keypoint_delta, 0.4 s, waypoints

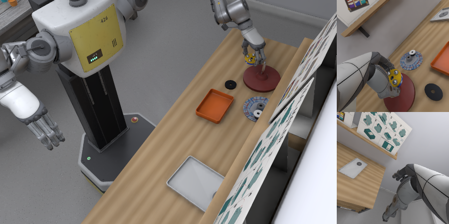R -380 691 512, 0 100 0, 73 0 -68, 104, tips 9 -10 133, 25 112 135, 7 113 135, -11 113 131. L 302 1038 1100, 4 100 -4, -63 6 78, 47, tips 13 -19 134, 26 -82 135, 7 -81 135, -11 -47 60. Base. Camera 1187, -6 78 62, 100 7 0

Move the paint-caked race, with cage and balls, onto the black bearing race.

R500500500501500500501500500 L419576486508498488490500511t500481497i498508499m500510498r500500500 B500500500
